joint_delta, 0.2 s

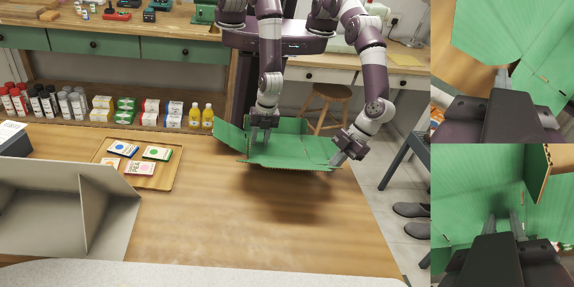R joints -15 61 14 77 0 28 15, 505 -65 835, 1 0 -100, 0 -100 0, 32. L joints 5 78 12 40 31 48 -88, 635 150 843, 14 -38 -91, -89 -44 5, 0. Torso joints 769. Base. Camera 1343 -243 1473, -78 2 -62, -3 100 7

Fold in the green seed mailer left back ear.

R502514502491505492495501 L495459531537511471477500 T499 B500500500
